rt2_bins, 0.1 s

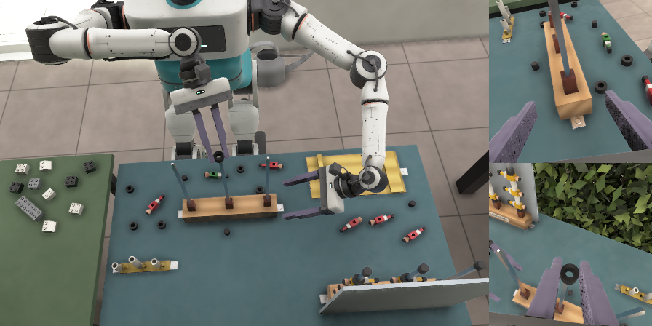R 505 91 1065, 68 21 -71, 30 -95 0, 24. L 504 268 785, -5 -81 -58, -100 7 0, 94. Base. Camera 943 182 1835, -47 -3 -88, 1 100 -4

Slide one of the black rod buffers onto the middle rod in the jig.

0 128 128 126 128 128 128 255 129 131 127 131 128 125 67 128 128 128
